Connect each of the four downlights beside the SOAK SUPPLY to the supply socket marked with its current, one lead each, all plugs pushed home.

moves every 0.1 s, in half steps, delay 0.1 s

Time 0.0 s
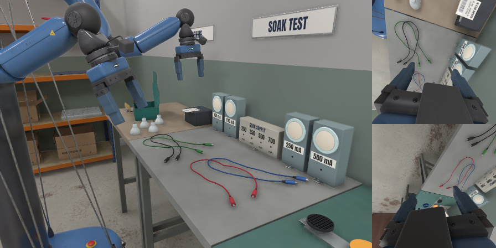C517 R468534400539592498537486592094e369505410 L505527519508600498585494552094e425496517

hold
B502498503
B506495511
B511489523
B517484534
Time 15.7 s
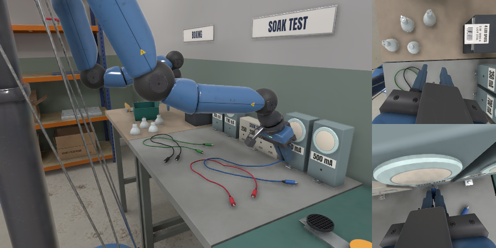C517 R582584440545587522545500411010e483513401 L484563534492594533597500525034e414519490

R525494510502500495500
R534490515503500492500
R539488517505500491500
R542488518506500489500
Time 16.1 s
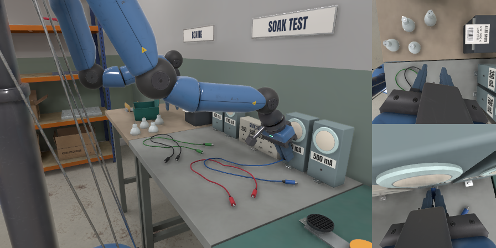C517 R583583440544587522545500411010e484512402 L483562533492594533597500525034e413519490

R547486520
R551484520505502487500
R544484519
hold
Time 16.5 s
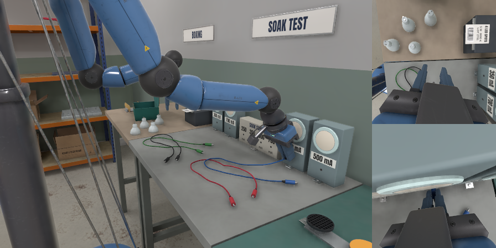C517 R584583441544587522545500410010e486512403 L483562533492594533597499525034e413519490

R546484518507500486500
hold
hold
R533488513504500489500
R522492509503500492500
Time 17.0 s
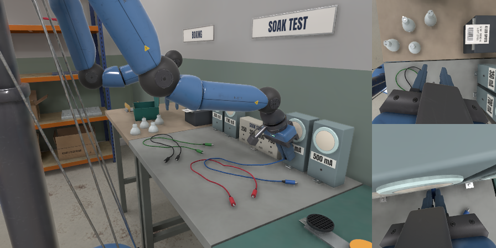C517 R584583441544587523544501410010e486512403 L483562533492594533597499525034e414519490

R511496506502500495500
R504500503501500497500
R501502502499500498500
R498502501
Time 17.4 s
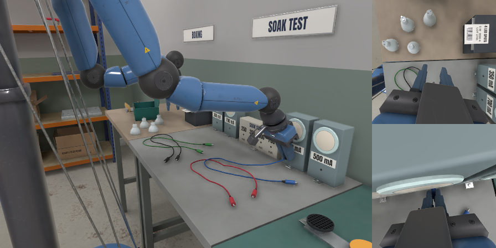C517 R584583441544587522544500410010e485513402 L484563534492594533597500525034e414519490

hold
hold
R497502499500500500525
hold
hold
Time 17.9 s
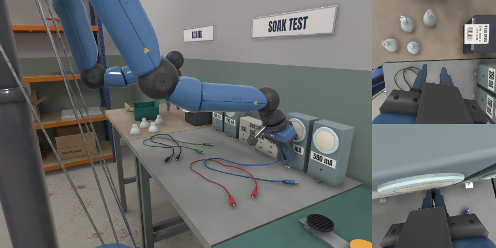C517 R584583441545587522544500410010e484513402 L484563534492594533597500525034e414519490

hold
hold
R500500500
R500498500
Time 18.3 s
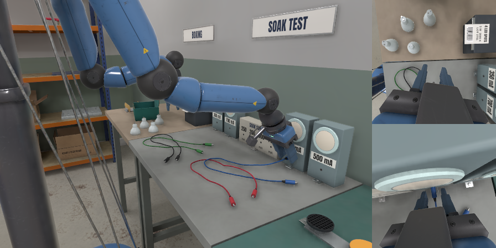C517 R583584440545587522544500410035e484513402 L484563534492594533597500525034e414519490

R494480496
R485464492500506500500
R483462483500518500500
R482468475500528500500
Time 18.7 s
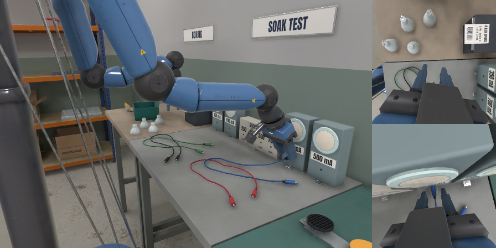C517 R582580439545587521543500410035e481514401 L484563534492594533597500525034e414519490

R482480466500532500500
R483492459500532500500
R486502456500534500500
R486508456500534500500
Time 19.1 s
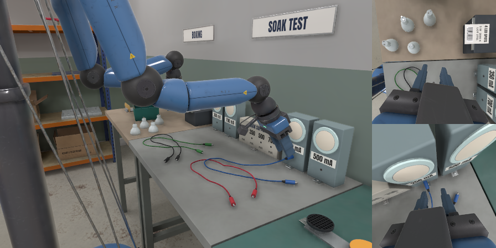C517 R577575431549587509518500402035e473517398 L484563534492594533597500525034e414519490

R483512455500534500500
R484514457500534500500
R486520460500532500500
R488524466500530500500
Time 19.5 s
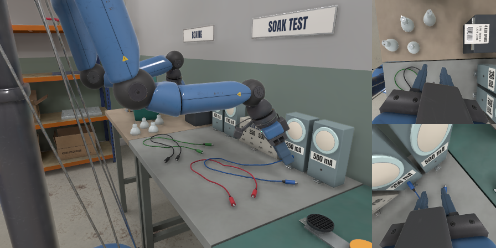C517 R574578422550587496492500400035e470518397 L484563534492594533597500525034e414519490

R491518476500524500500
R492512484498516501500
R496508491498508501500
hold
